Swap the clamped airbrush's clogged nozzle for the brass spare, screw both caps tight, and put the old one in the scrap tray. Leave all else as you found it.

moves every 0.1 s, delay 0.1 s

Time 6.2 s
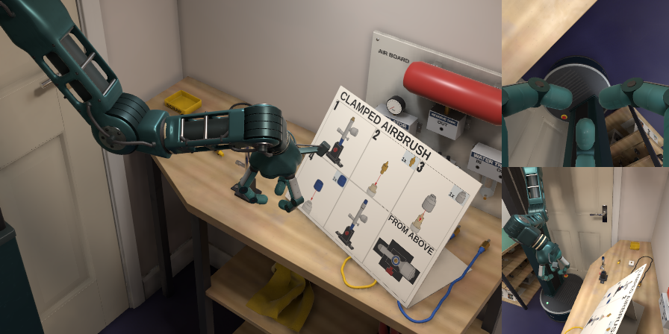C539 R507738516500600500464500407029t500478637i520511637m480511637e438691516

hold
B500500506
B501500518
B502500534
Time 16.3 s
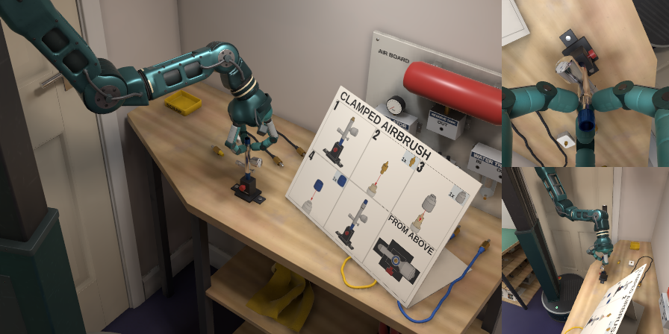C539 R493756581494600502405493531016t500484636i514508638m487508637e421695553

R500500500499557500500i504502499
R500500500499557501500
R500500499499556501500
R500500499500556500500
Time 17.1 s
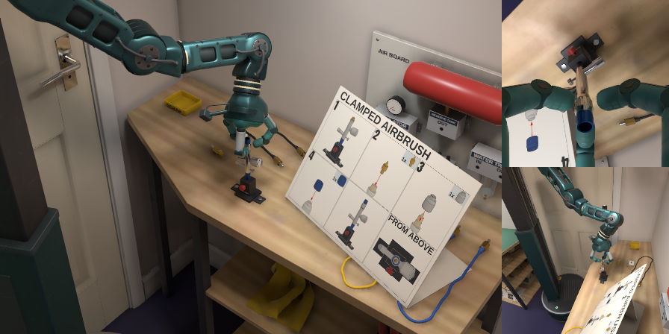C539 R493756582503600507536492593024t500480636i518510636m483510636e440679564

R500499499500557500500
R501499499500556500500
R500500499500556500500
R500500499500556500500
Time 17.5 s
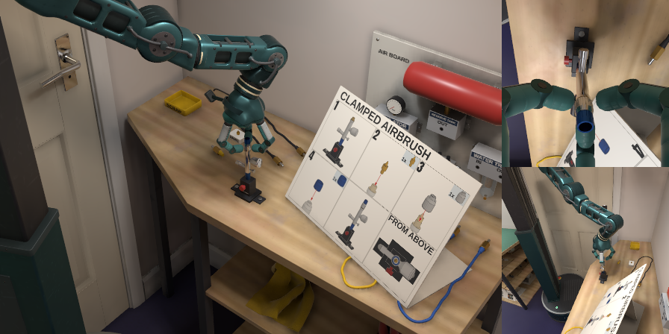C539 R493756581507600502593493537024t500480636i517510636m483510636e449671563

R500500499501557500500
R500500500501557500500
R500500499501556500500
R500500499501556500500
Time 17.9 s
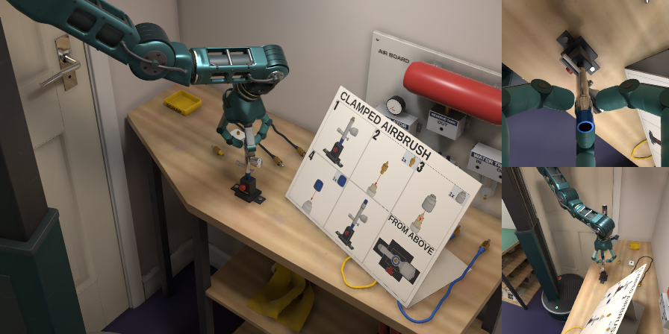C539 R493756581507600496590492458024t500480636i517510636m483510636e446677556

R499500499500556500500
R499500500500556500500
R499501500500556499500
R499501500500557499500
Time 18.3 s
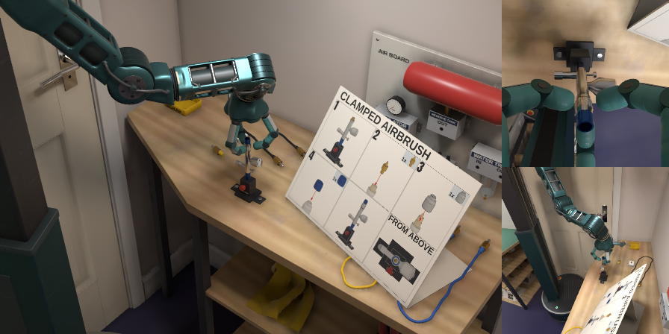C539 R493756581502600493531492405024t500480636i517510636m483510636e436687550

R499500500500556500500
R499500500501556499500
R499500500500555499500
R500500500500545499500
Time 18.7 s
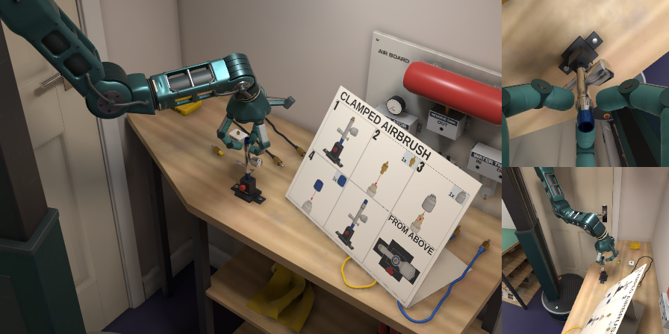C539 R493756581496600494452493412024t500480636i517510636m483510636e425694548

R500500501500532499500
R500500501500517500500
R500500501500506500500
hold
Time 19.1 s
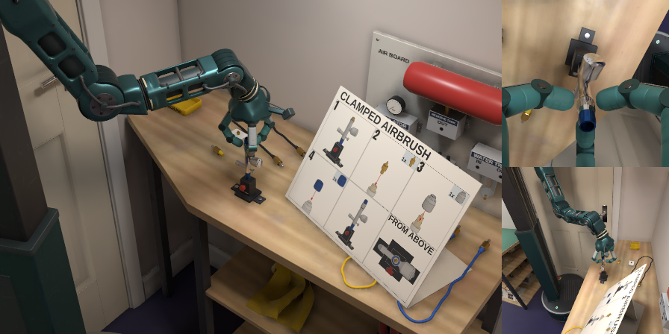C539 R493756581495600496422493438024t500480636i517510636m483510636e421696549

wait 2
R499500500500500500500
Rt500505500i496498500m504498500
hold
R500500499t500505500i496498500m504498500
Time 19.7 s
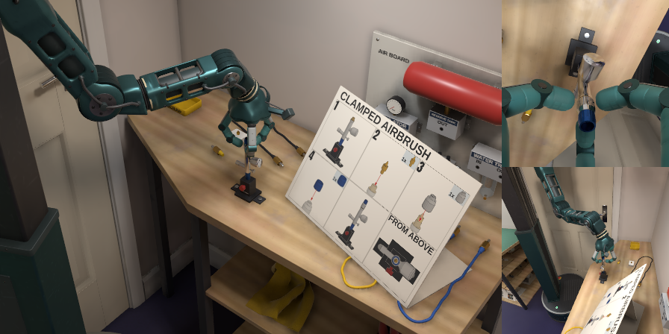C539 R493756581495600496422493438022t500481636i516509636m483510636e420696549

Rt500504500i496498500m504498500
Rt500499500i496497500m504498500
Rt500501499i497498498m503498498
R499500500500495500500t500506495i492495493m508495493
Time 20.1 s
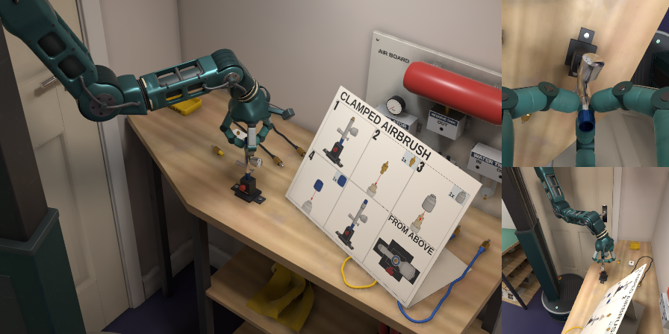C539 R493756581495600496422493438014t500485637i513507637m487508637e420696548

R500500500500484500500t500511493i487493489m513492489
R500500500500471500500t500511492i486492488m514492488
R500499500500458500500m513492490
R500499499500450500500t500510493
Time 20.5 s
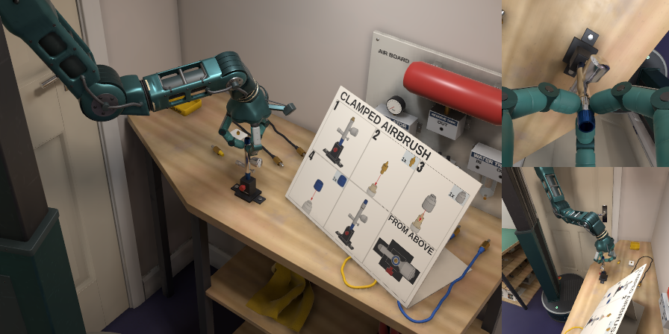C539 R493756581496600494443493418011t500486636i512507636m488507636e422696548

R500499499500447501500
R500499500500447501500
R500499500500447500500
R500500500500446500500
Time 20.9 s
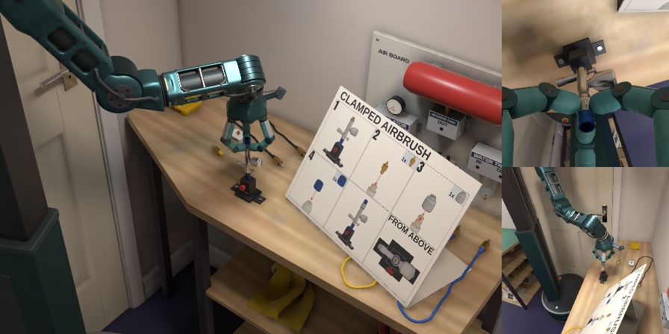C539 R493756581501600493515493401011t500486636i512507636m488507636e430691549

R500500500500447500500
R500499500500447501500
R500499500500447501500
R500500500500447500500
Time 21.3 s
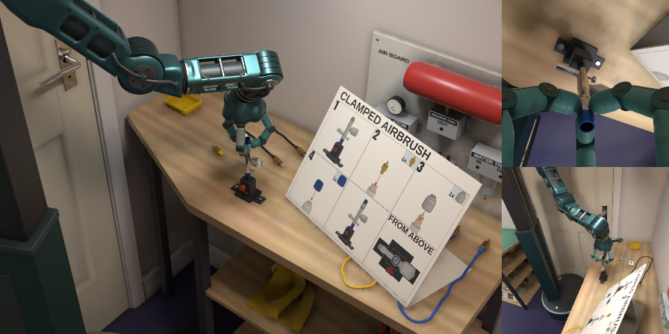C539 R493756581506600496580493440011t500486636i512507636m488507636e441683552

R500500500500447500500
R500499500499448500500
R500499500499447500500
R500500500500447500500
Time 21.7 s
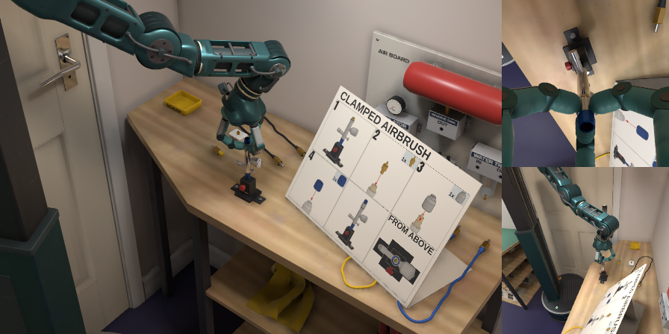C539 R493756581507600500599493512011t500486636i512507636m488507636e449673559

R500500500500447500500
R500500500500447500500
R500500500500447500500
R500500500500447500500
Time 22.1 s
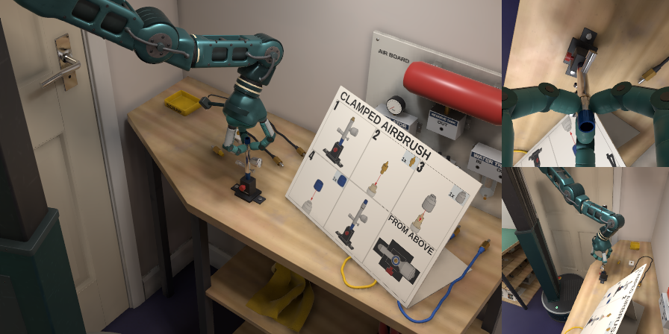C539 R493756581504600506563493578011t500486636i512507636m488507636e447673564

R500500500500447500500i487491489m512492490
R500500500500447499500i487491489m512492490
R500500500500447499500i487491489m512492490
R500500500500447500500i487491489m512492490
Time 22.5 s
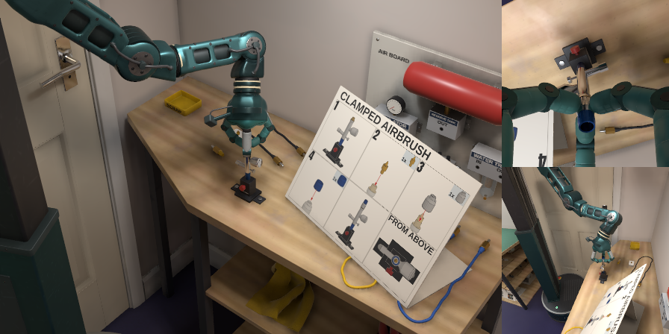C539 R493756581499600507492493599011t500486636i512507636m488507636e437682563

R500500500500446500500i487491489m512492490
R500500500500447500500i487491489m512492490
R500500500500447500500i487491489m512492490
R500500500500447500500i487491489m512492490
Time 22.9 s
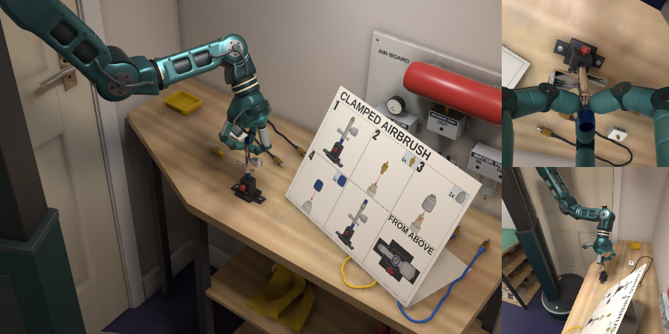C539 R493756581494600504425493565011t500486636i512507636m488507636e427691558

R500500500501447500500i487491489m512491490
R500500500501453500500i487490489m512491490
R500500500500463499500i487490489m512491490
R500500500500476499500i487490489m512491490
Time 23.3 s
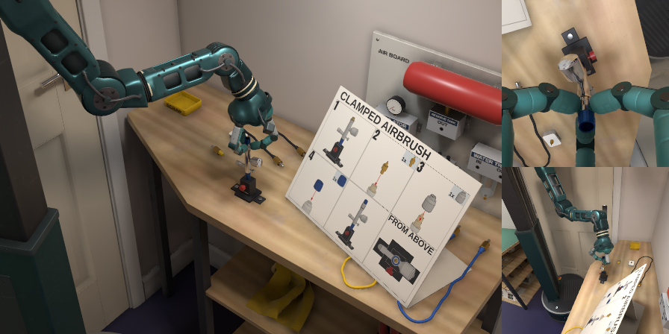C539 R492756581493600500400493500011t500486636i512507636m488507636e420695552

Ri487490489m512491490
Ri487490489m512491490
Ri487490489m512491490
Ri487490489m512491490
R500500500500501500500t500505497i493495495m506495495
